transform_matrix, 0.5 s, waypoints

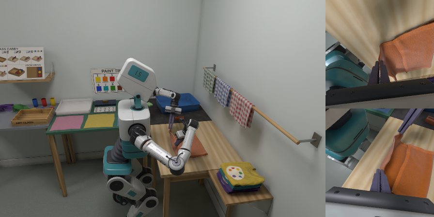R 333 -134 97, -25 46 -86, 94 34 -9, 2. L 334 95 98, -24 -45 -86, 94 -34 -8, 5. Base. Camera -33 -1416 1024, 18 88 -44, 98 -18 2
right matrix: -0.250 0.936 -0.246 0.333 0.823 0.340 0.455 -0.134 0.510 -0.089 -0.856 0.097; gripper: 0.002
left matrix: 0.257 0.935 -0.244 0.334 0.822 -0.344 -0.454 0.095 -0.509 -0.084 -0.857 0.098; gripper: 0.005
base: 0.000 0.000 0.000

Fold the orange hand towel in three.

right matrix: -0.029 0.974 -0.223 0.397 0.865 0.136 0.483 -0.133 0.501 -0.179 -0.847 0.115; gripper: 0.000
left matrix: 0.039 0.974 -0.222 0.398 0.862 -0.145 -0.485 0.096 -0.505 -0.172 -0.846 0.115; gripper: 0.006
